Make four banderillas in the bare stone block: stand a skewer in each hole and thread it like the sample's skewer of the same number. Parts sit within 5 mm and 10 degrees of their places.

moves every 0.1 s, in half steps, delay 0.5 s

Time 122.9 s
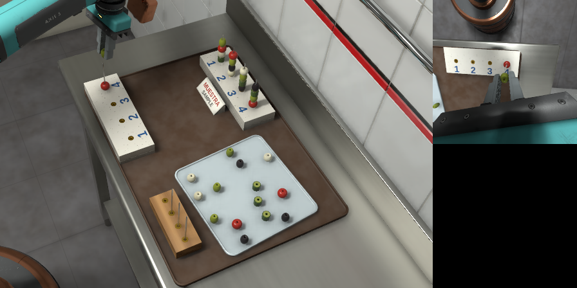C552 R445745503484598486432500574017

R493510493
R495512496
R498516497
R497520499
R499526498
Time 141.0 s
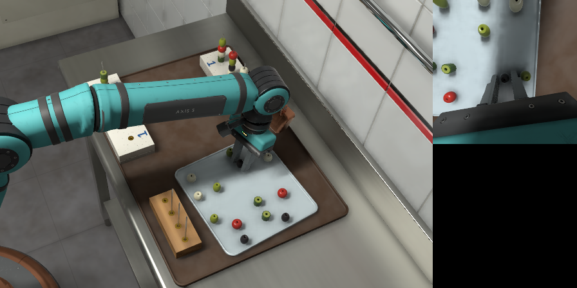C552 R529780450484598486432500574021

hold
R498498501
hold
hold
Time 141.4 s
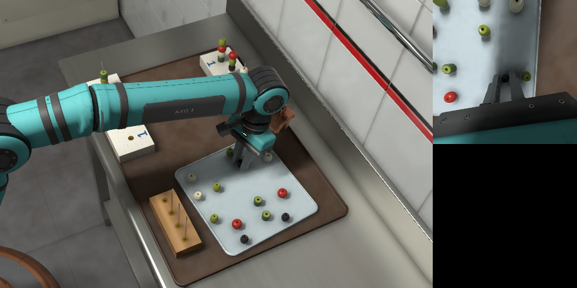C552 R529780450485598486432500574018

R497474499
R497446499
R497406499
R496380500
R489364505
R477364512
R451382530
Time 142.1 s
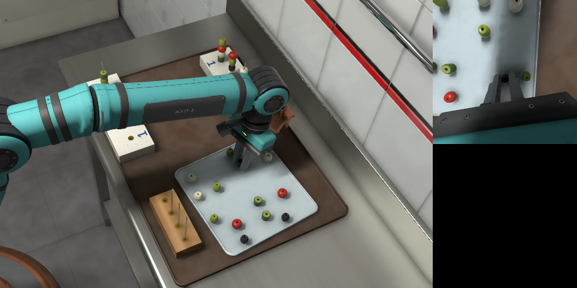C552 R529779450484598486432500574017

R422408548
R396444564
R384470571
R377488575
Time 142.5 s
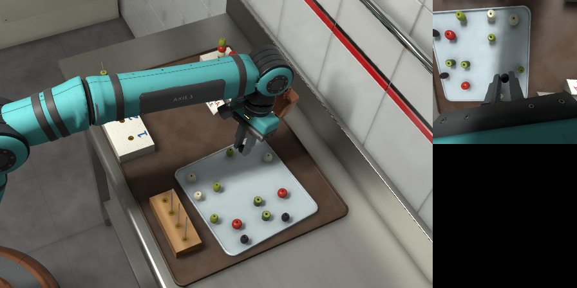C552 R529762450485598486432500574017

R377494578
R375498576
R375496576
R375496576
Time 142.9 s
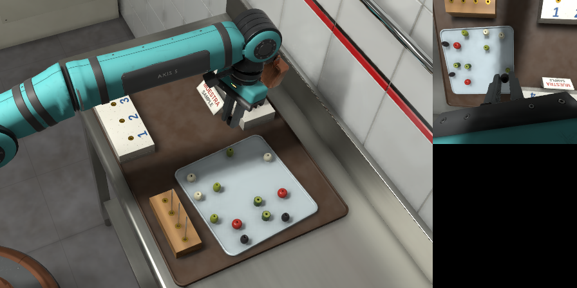C552 R518746456485598486432500574017

R377496578
R378496577
R377498575
R377496575
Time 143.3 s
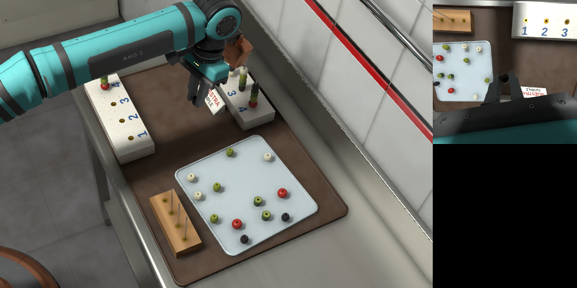C552 R498744469485598486432500574017

R377498575
R379496574
R386500570
R408500556
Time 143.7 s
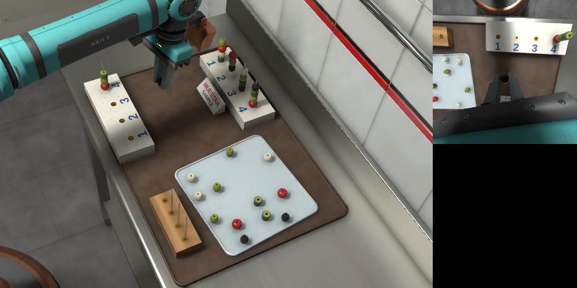C552 R478744482485598485432501574017

R434502538
R463502520
hold
hold
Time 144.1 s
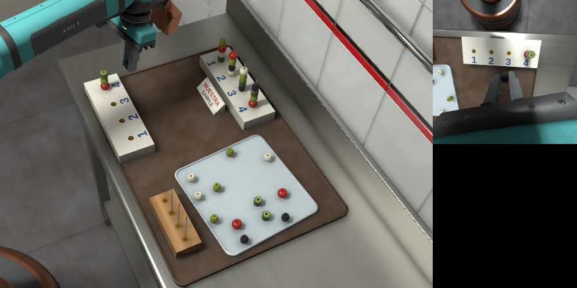C552 R458744495485598485432501574017

hold
hold
hold
hold
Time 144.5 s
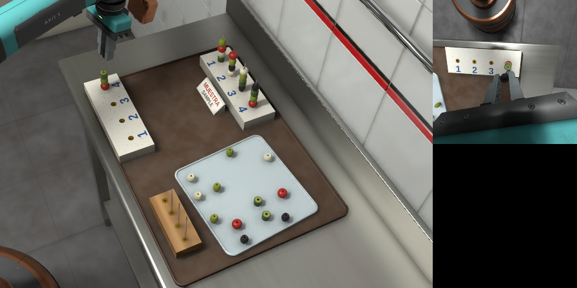C552 R445745503485598486432501574017

R502498496
hold
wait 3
R494500494
R489502493
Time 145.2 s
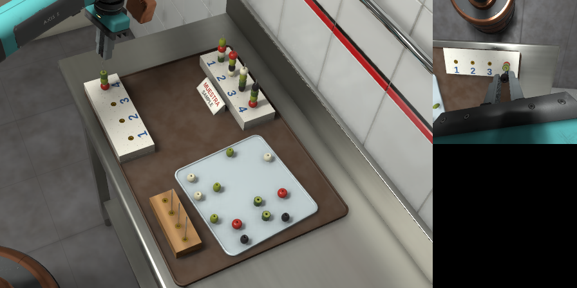C552 R445745503485598486432500574017

R487504489
R488504491
R491508494
R495512496
R497516499
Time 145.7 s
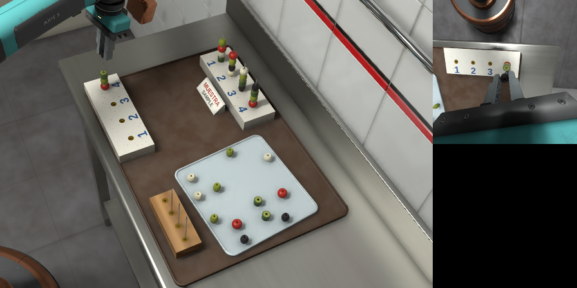C552 R445745503485598486432500574017

R497520499
R497526499
R497532499
R496536500
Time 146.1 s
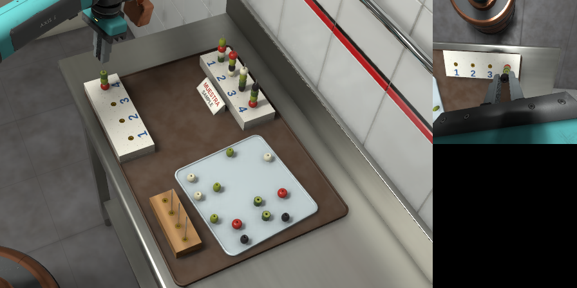C552 R443746502485598486432500574017

R497534502
R496526500
R497518499
R499508498
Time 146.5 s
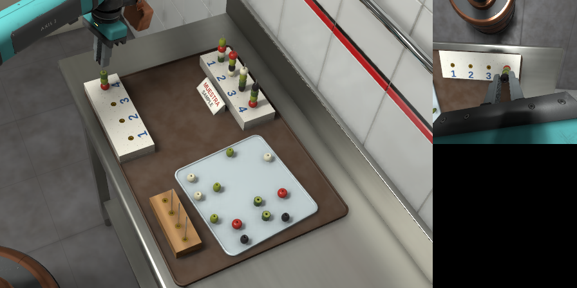C552 R443750502485598486432500574017

hold
hold
hold
R499498498500500500510
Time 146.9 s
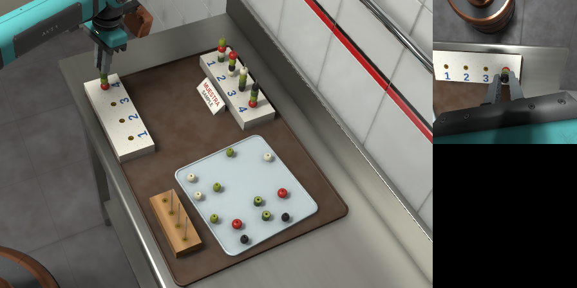C552 R442756502485598486432500574017

hold
hold
hold
R500494500
R510484508
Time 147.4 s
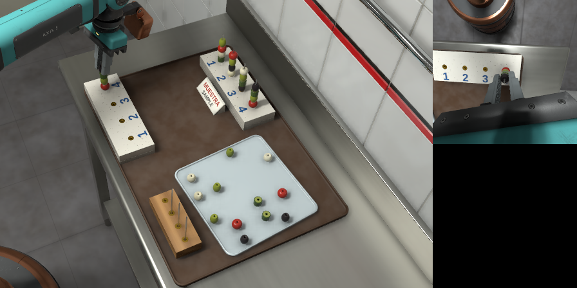C552 R442757502485598486432500574017

R522470517
R539456514
R551450499
R561454458
R568460416
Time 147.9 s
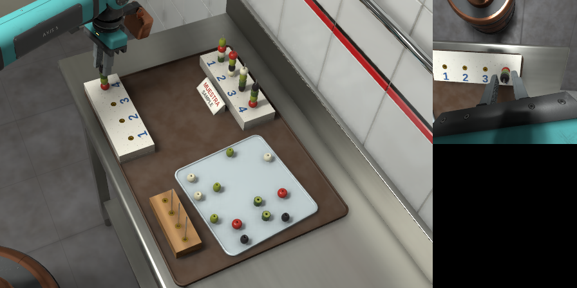C552 R443757502485598486432500574027

R568468386
R564476371
R561482366
R557486364499500498497
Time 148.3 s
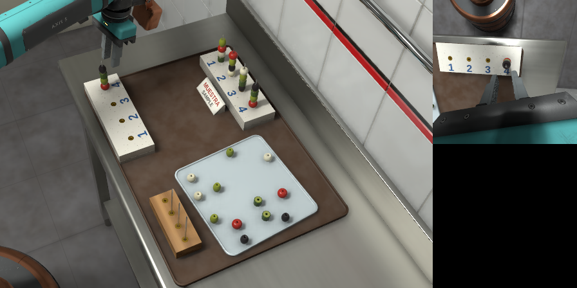C552 R449750504484598486432500574027

R555488361499500498496
R553490360
R553492360499498498497
R553494360
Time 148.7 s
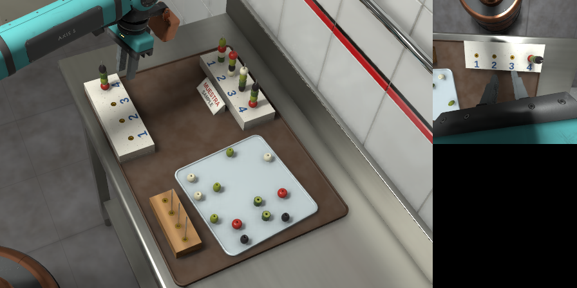C552 R460745486484598486433499574027

R551496361498498501497
R553496360498500501500
R553496360
R551498361499500498500
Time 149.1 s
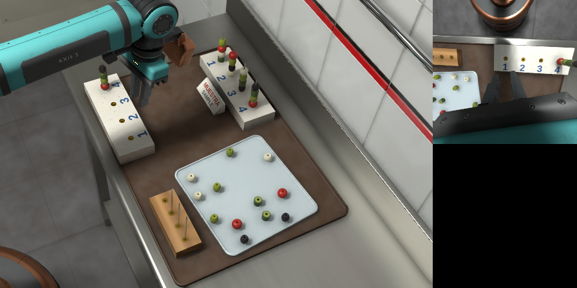C552 R470744464484598487433500574020

R550502364
R546506371
R538510397
R526512428
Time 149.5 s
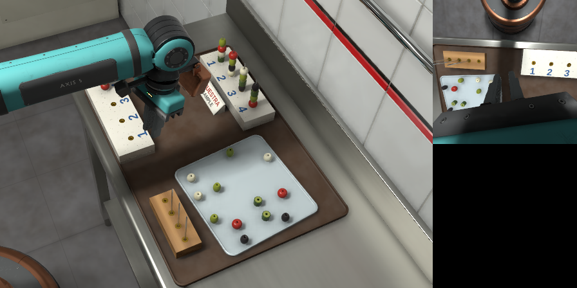C552 R479743441484598487432499574017

R513510459
hold
hold
hold
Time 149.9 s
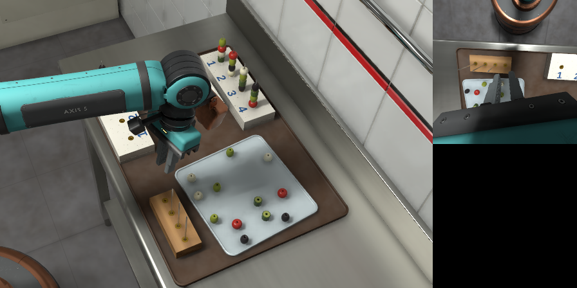C552 R487744418484598487432499574017

hold
hold
hold
R497498502
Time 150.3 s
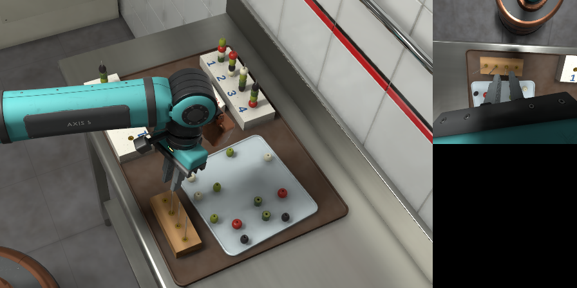C552 R490745411484598486432499574017

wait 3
R498516501
R498534501
R498544501
R497540502
R497526502
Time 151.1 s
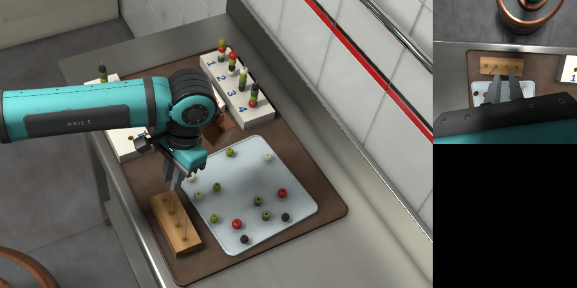C552 R490745412485598486432500574017

R496514500
R497504499
hold
hold
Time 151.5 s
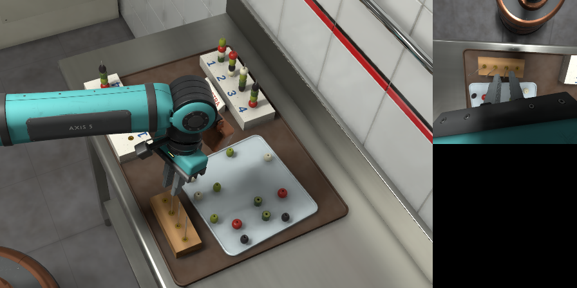C552 R490751412484598486432500574017

R498498501500500500483
hold
hold
hold
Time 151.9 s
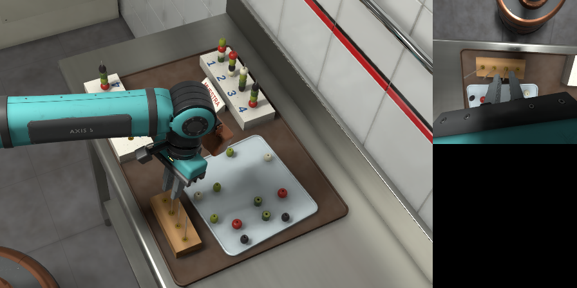C552 R490754412485598486432500574017

hold
hold
R497478499
R496458500
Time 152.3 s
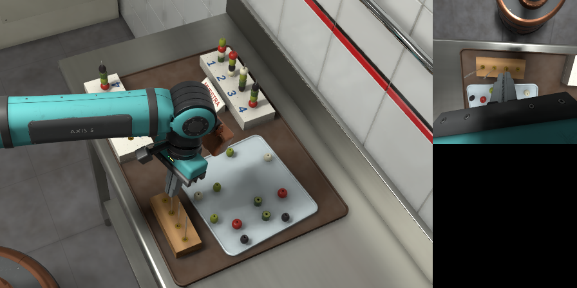C552 R490754412484598486432500574001

R492444510
R484444524
R469454557
R451466589
R439476610
R431484622
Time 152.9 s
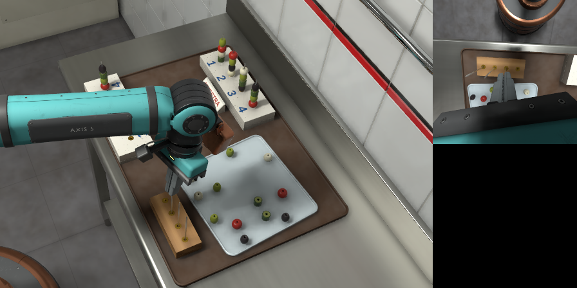C552 R490751412484598486432500574001

R431488624
R430492627
R432494626
R431498624
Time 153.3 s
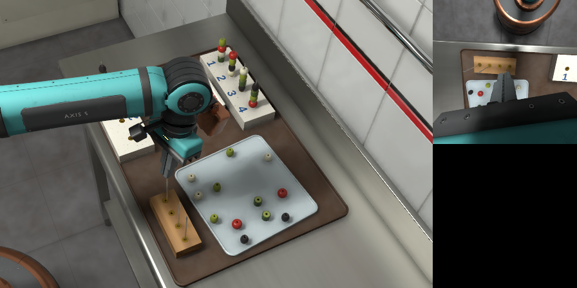C552 R486744419485598486432500574001

R431498624
R429500625
R432500626
R432504626
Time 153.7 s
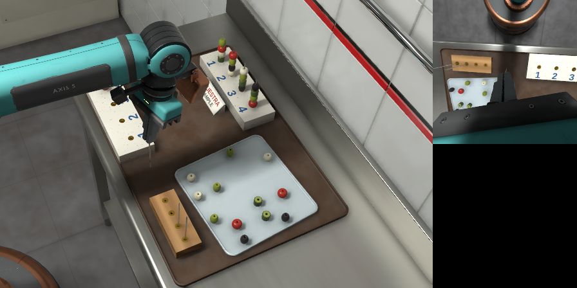C552 R476742440485598485432500573001

R434506622
R436510614
R449514590
R464516564
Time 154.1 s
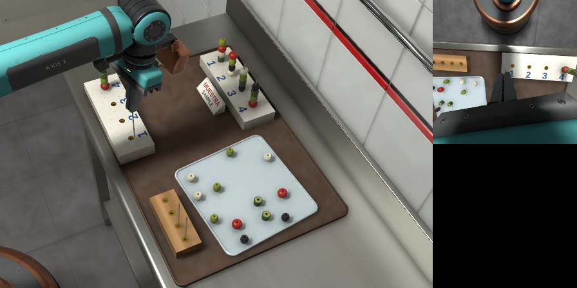C552 R465741461485598485432501573001

R480512533
hold
hold
hold
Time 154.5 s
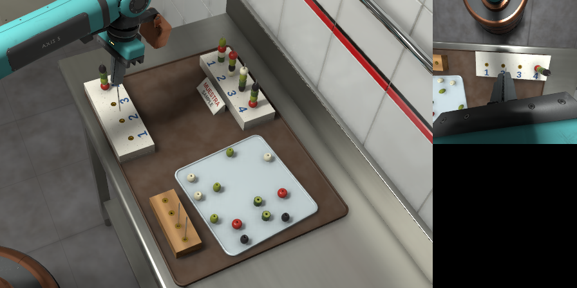C552 R454742481485598485432501573001

hold
hold
hold
R501498497
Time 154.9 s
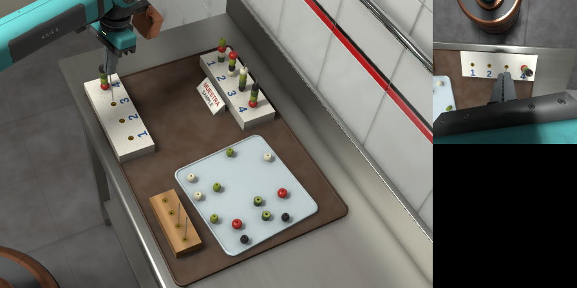C552 R450745489485598486432500574001

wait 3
R499504498
R498510497
R498514497
R498516497
R497518499
R497522499
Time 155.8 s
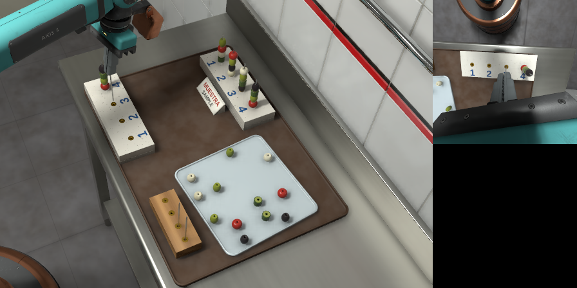C552 R450745489484598486432500574001

R497522499
R499522498
R499518498
R499512498
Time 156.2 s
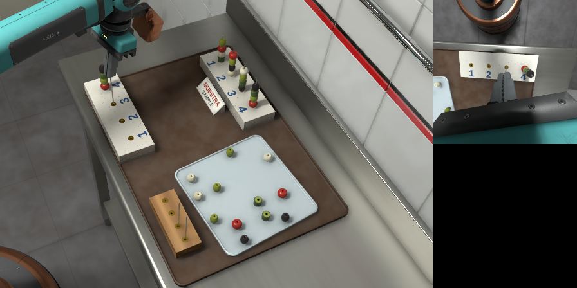C552 R450747489485598486432500574001

R499506498
hold
hold
hold
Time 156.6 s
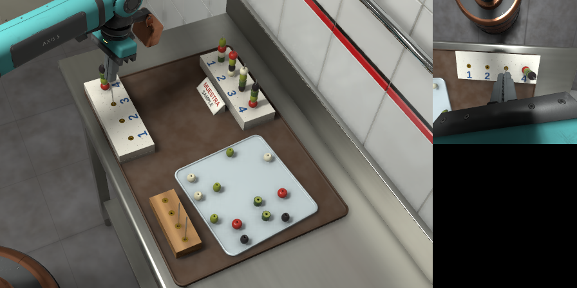C552 R449751489485598486432500574001

R499498498500500500524
hold
hold
hold
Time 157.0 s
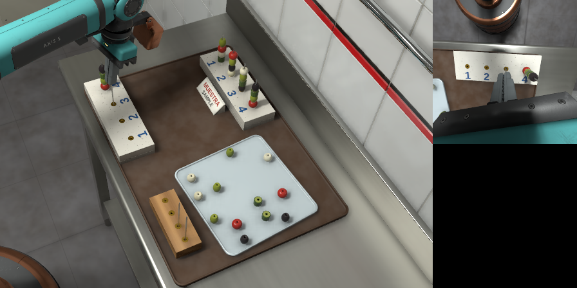C552 R450753489484598486432500574001

R499488498
R499468498
R505446490
R518430475
R539436453500498500500
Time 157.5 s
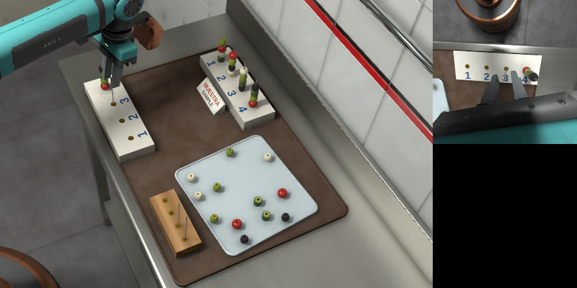C552 R450753489484598486432500574025

R563456426500496500500
R582484408498496501500
R590506398498496501500
R592520394498494501500
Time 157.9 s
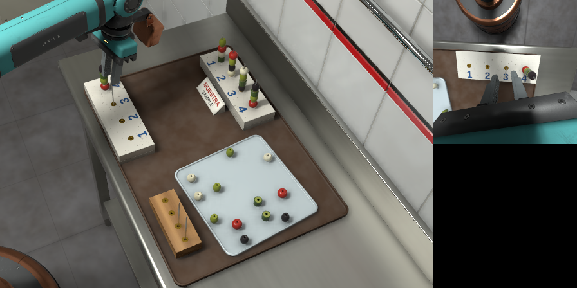C552 R450749489484598486432500574025

R592528394
R591532395497492499500
R591536395497490499500
R591538395496486500500
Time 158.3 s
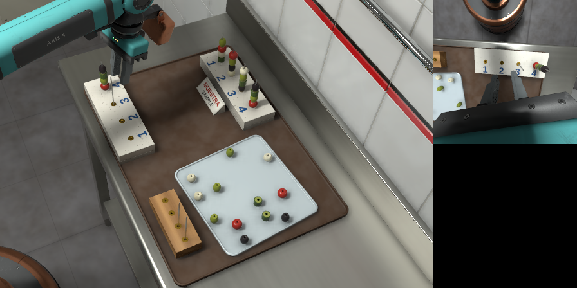C552 R459741479484598486431500573025

R591538395497482502500
R591536395497478502500
R591536395495476503500
R590536398494472501500
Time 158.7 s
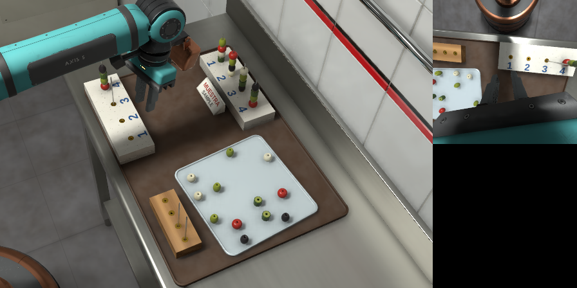C552 R474745462484598485429499570025

R590536398492470502500
R590536398492466502500
R589536396492462502500
R589536396492460502500
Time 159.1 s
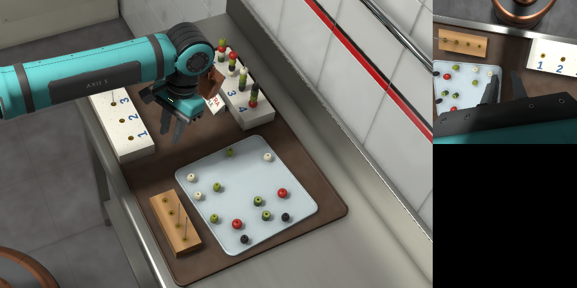C552 R490752445484597482423499564025

R588538399489460502500
R588540402489460502500
R584544404489460502500
R572542418491466501500
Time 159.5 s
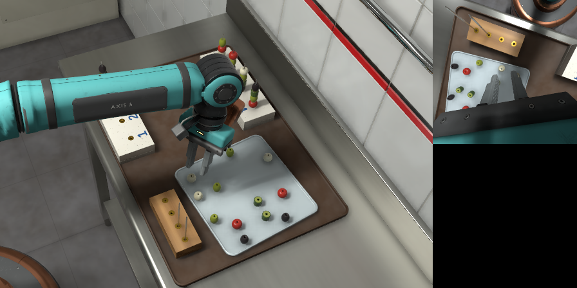C552 R505758428486596477414499550025

R551538441493474500500
R530528465
hold
hold
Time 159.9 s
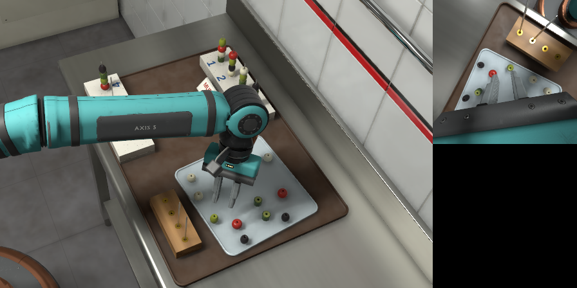C552 R520764411490595470405499530025

hold
hold
hold
hold
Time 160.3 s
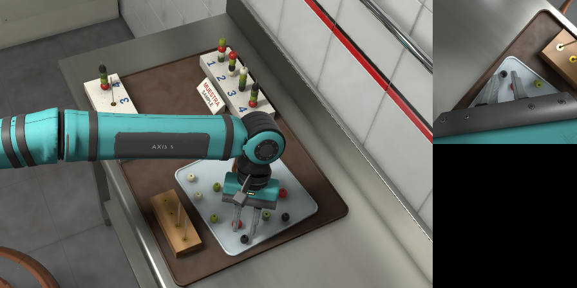C552 R530771399494593465401499514025

hold
R497496502
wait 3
R497514499
R495530499
R495540499
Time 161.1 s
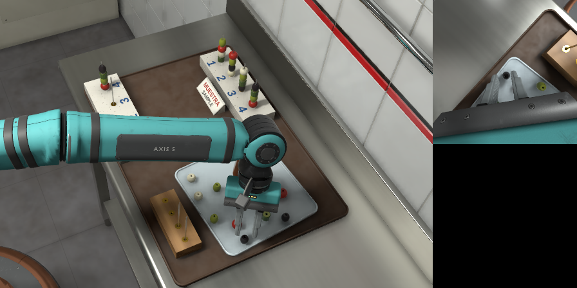C552 R531772399495593464401500513025

R496538500
R497524499
hold
hold
R498498501500498500497
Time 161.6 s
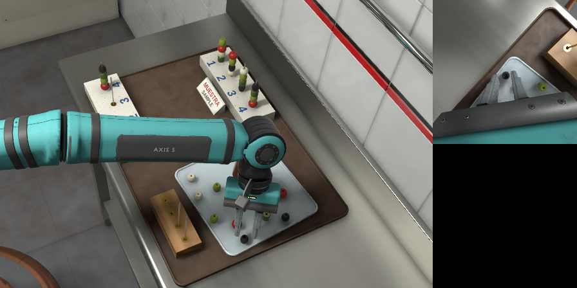C552 R531774399495593464401500513025

hold
R498498501500500500497
hold
R497496499502500499497
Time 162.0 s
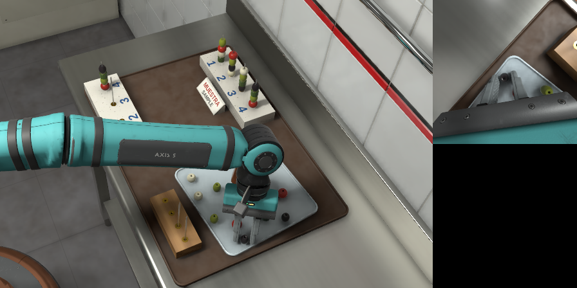C552 R530779399495593464401500513025

hold
hold
R497498499500500500500
hold
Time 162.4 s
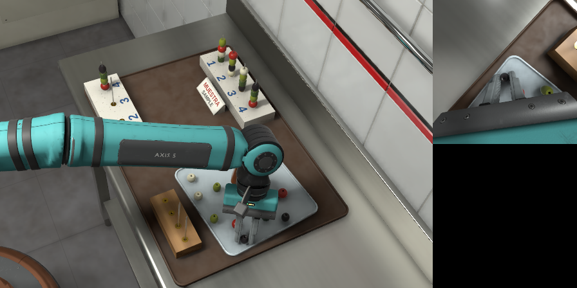C552 R530780399495593464401500513019

hold
hold
R491476508500504500500
R481456519500508500500
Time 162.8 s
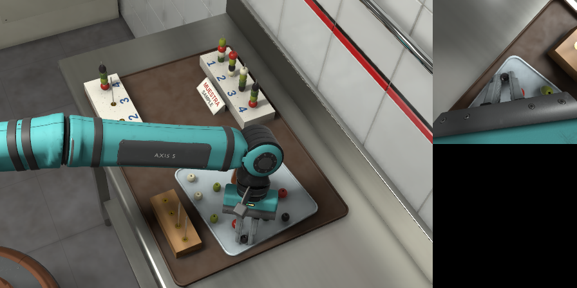C552 R530779399496593465401500513017

R459436544500516500500
R439430568500526500500
R425432588500532500500
R417440595500538500500
R413448600500540500500
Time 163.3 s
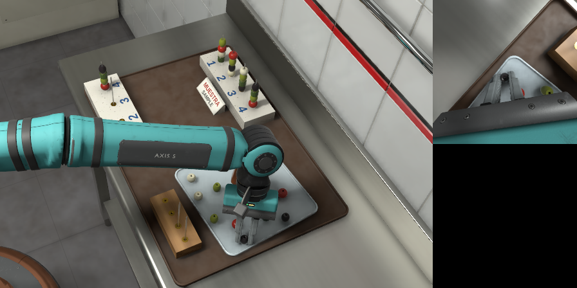C552 R530779399495593465401500513017

R410454602500540500500
R408460603500540500500
R407464604500540500500
R407466604501542502500
